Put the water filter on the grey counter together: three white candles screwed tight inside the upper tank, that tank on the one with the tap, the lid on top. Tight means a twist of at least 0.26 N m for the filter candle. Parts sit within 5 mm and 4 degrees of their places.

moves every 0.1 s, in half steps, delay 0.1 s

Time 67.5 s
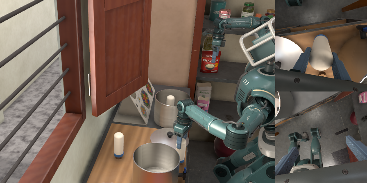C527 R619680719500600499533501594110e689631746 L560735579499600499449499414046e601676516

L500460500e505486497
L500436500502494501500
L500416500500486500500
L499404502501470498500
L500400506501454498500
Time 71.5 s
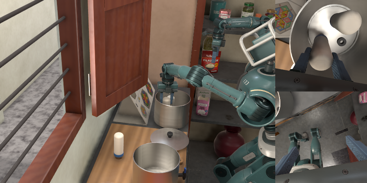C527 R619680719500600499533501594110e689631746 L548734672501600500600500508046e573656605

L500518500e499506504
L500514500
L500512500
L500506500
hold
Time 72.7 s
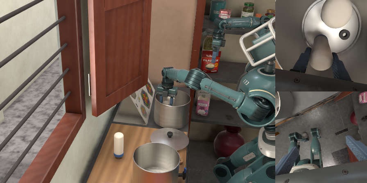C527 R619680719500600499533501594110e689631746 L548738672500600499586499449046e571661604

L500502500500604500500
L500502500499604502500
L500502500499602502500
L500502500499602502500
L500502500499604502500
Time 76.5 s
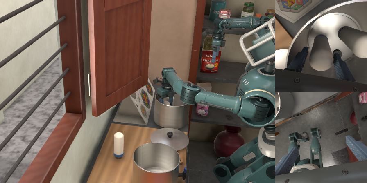C527 R619680719500600499533501594110e689631746 L548738672500600500569500573058e567676599

L500500500500398500500
L500500500500396500500
L502498501500398500500
L502498501502398501500
L500500500502398501500e501488496
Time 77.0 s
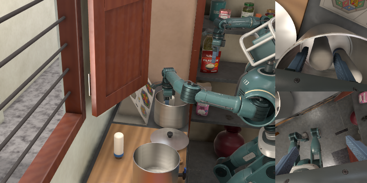C527 R619680719500600499533501594110e689631746 L548738672500600501479499598058e567675599

L498500499501396498500
L499500502501396498500
L500500500500398500500
L500500500500398500500
L500500500500396500500
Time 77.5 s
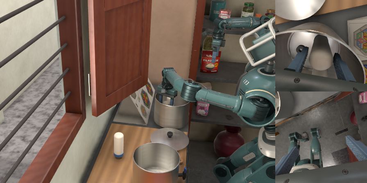C527 R619680719500600499533501594110e689631746 L548738672500600501407499537058e567672599

L500500500500398500500
L500500500500398500500e504484501
L500500500500396500500
L500498500500396500500
L500500500502398501500
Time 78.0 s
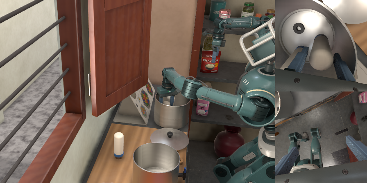C527 R619680719500600499533501594110e689631746 L548738672499600500417499444058e568669600

L500500500502398501500
L500500500501398498500
L500500500501398498500
L498500499500396500500
L500500500500396500500e506482508
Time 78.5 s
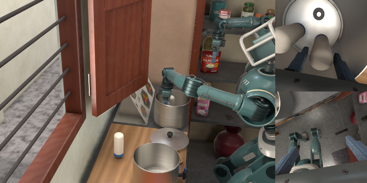C527 R619680719500600499533501594110e689631746 L548738672499600500491500400058e569667601

L500500500500398500500
L500498500500398500500
L500500500500398500500
L500500500500398500500
L500500500501396498500
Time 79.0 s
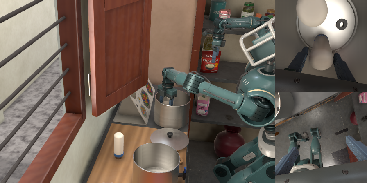C527 R619680719500600499533501594110e689631746 L548738672499600500583501444058e570663603

L500500500501396498500
L500500500500406500500
L500500500500442500500
L500500500500480500500
hold
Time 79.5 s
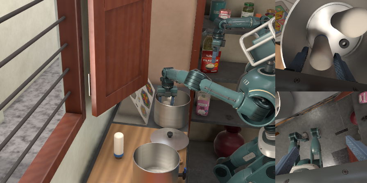C527 R619680719500600499533501594110e689631746 L548738672500600500600500507058e571661604

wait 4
L502502499
hold
hold
hold
L498500501502500501478
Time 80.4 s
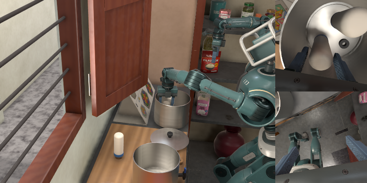C527 R619680719500600499533501594110e689631746 L548738672500600499600500506058e571661604

L499500502502506501500
L500500500500544500500
L500500500500584500500
L500500500500602500500
L500500500499604502500
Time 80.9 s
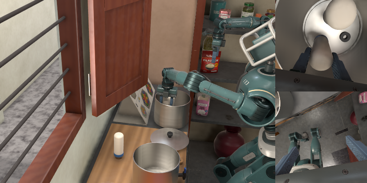C527 R619680719500600499533501594110e689631746 L548738672500600500590500456046e570663602

L500500500499604502500
L498500499499606502500
L498500499499606502500
L498500499501604502500e497506497
L498500499501604502500
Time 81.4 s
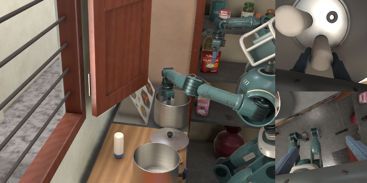C527 R619680719500600499533501594110e689631746 L548738672501600500511500401046e569667601

L499500502501606502500
L499500502501606502500
L499500502501606502500
L499502502503604503500
L499502502503604503500
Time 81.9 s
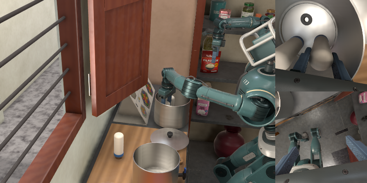C527 R619680719500600499533501594110e689631746 L548738672500600500423500436046e568670601

L499502502504606501500
L499502502504606501500
L499502502504604501500
L499502502504606501500e497506495
L499502502504606501500
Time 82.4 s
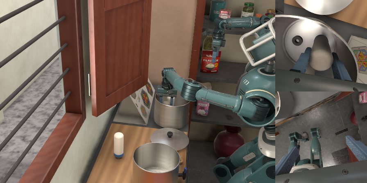C527 R619680719500600499533501594110e689631746 L548738672500600499405500530046e568672600

L499502502504604501500
L501502502504604499500
L501502502502606499500
L501502502502606499500
L501502502502604499500
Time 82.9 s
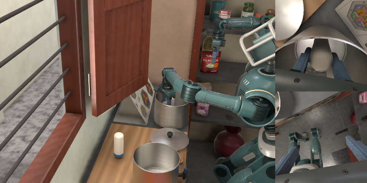C527 R619680719500600499533501594110e689631746 L548738672499600500474500596046e567675600

L502502501502606499500
L502502501502606499500e499500498
L502502501502604499500
L502502501501604498500
L500502500501606498500
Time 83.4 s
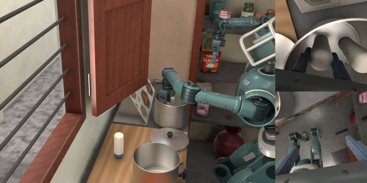C527 R619680719500600499533501594110e689631746 L548738672499600500567500575046e567676599

L500502500501598498500
L500502500501560498500
L500502500501522498500
hold
hold
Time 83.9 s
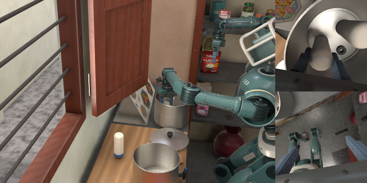C527 R619680719500600499533501594110e689631746 L548738672499600500594500535046e567677599

L500500500500498500512
L500500500500492500500
L500498500500456500500
L500498500501416498500
L500498500501398498500
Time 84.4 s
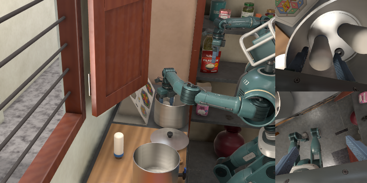C527 R619680719500600499533501594110e689631746 L548738672499600500577500564058e567676599

L500500500500396500500
L500500500500396500500
L501500498500394500500e501486502
L500498500501394498500
L502498501501396498500
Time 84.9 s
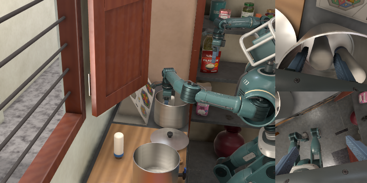C527 R619680719500600499533501594110e689631746 L548738672500600500488500599058e567674600

L500500500498396499500
L500500500498396499500
L500500500500396500500
L500500500500396500500
L500500500500396500500
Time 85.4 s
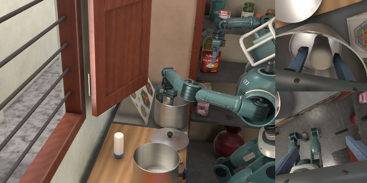C527 R619680719500600499533501594110e689631746 L548738672501600500411501545058e568673600

L500500500500396500500
L500500500500396500500
L500500500500396500500e501488502
L500500500500396500500
L500500500500396500500
